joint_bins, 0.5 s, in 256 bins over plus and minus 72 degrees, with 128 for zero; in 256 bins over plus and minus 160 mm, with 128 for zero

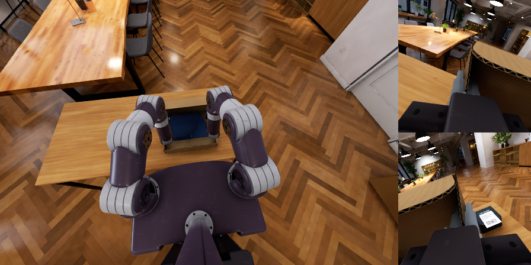R joints -10 61 40 87 22 -94 9, 562 -180 298, 98 -20 -6, -20 -97 -11, 7. L joints -14 62 39 87 27 -93 10, 562 170 297, 97 22 -6, 23 -97 11, 7. Torso joints 948. Base. Camera 6 -8 1004, 45 -7 -89, -14 -99 0

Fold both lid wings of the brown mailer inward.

155 128 129 128 70 125 103 13 155 127 130 130 70 122 105 12 128 128 128 128
